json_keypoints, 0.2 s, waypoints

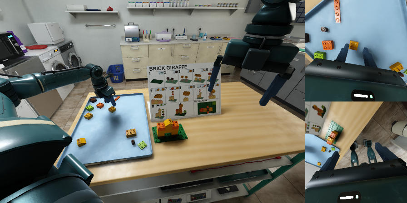R 444 6 316, 0 0 -100, 0 -100 0, 110. L 436 547 70, 21 -1 -98, -5 -100 0, 43. Base. Camera 103 47 482, 68 43 -59, 54 -84 0
{"right": {"points": [443.5, 6.3, 435.6, 443.5, 71.3, 315.6, 443.5, -58.7, 315.5]}, "left": {"points": [410.1, 547.6, 187.1, 434.2, 515.0, 69.8, 437.2, 578.5, 70.0]}, "base": [0.0, 0.0, 0.000]}

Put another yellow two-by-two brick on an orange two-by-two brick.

{"right": {"points": [443.7, 6.2, 435.4, 443.7, 71.1, 315.4, 443.7, -58.9, 315.4]}, "left": {"points": [409.5, 553.1, 182.1, 433.7, 521.0, 64.7, 436.5, 584.4, 65.1]}, "base": [0.2, 0.2, 0.000]}
